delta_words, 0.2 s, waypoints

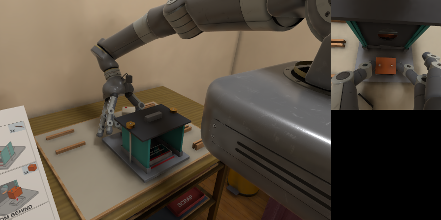R -100 430 723, 39 78 -48, -76 -2 -65, 42, tips 0 -34 175, 30 96 176, 0 31 177, -30 106 172. Base. Camera 504, 3 45 89, 100 -7 0

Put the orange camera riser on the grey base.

R down 5 tipaway 0 close 15t500522493i500500500m500466487r500503498 B500500500
